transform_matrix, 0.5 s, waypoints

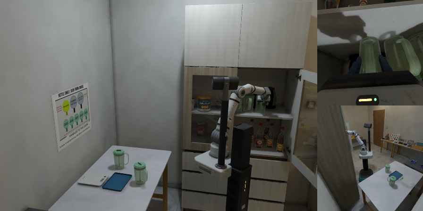R 85 -679 576, 43 -58 -69, 80 60 0, 52. Base. Camera -1161 1678 1255, 74 -62 -27, -64 -77 -1
matrix: -0.411 0.802 0.434 0.085 0.552 0.597 -0.582 -0.679 -0.726 0.000 -0.688 0.576; gripper: 0.052
base: 0.000 0.000 0.000

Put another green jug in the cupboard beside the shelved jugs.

matrix: -0.448 0.786 0.426 0.041 0.551 0.618 -0.561 -0.594 -0.704 -0.017 -0.710 0.578
